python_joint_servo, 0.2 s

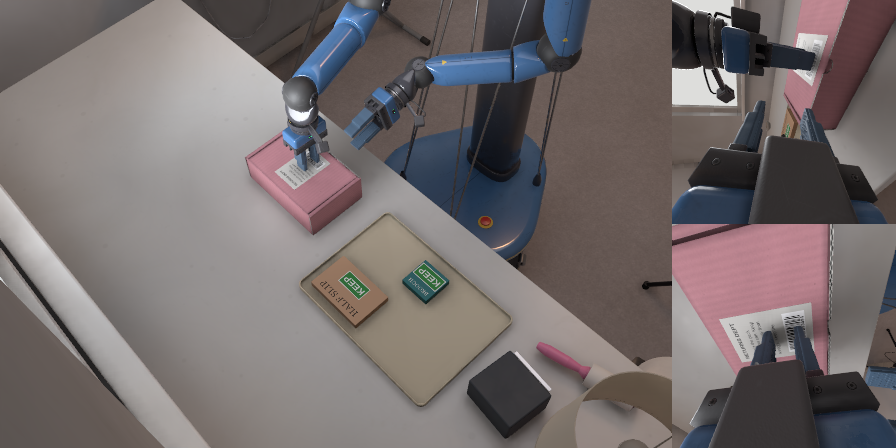R joints -18 27 66 0 -91 109, 581 -55 93, 4 1 -100, -100 2 -4, 28. L joints -48 -11 94 -76 -47 -5, 480 4 142, 97 -2 -26, -26 1 -97, 50. Torso joints 754. Base. Camera 1180 855 1455, -32 -45 -84, -74 67 -8
right.servo_j([-0.313, 0.476, 1.157, -0.007, -1.593, 1.906])
right.gripper.move(0.028)
left.servo_j([-0.837, -0.193, 1.642, -1.326, -0.812, -0.086])
left.gripper.move(0.050)
torso.move(0.754)
base.move(0.000, 0.000, 0.000)

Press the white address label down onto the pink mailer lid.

right.servo_j([-0.313, 0.480, 1.137, -0.007, -1.581, 1.907])
left.servo_j([-0.835, -0.190, 1.638, -1.327, -0.811, -0.084])
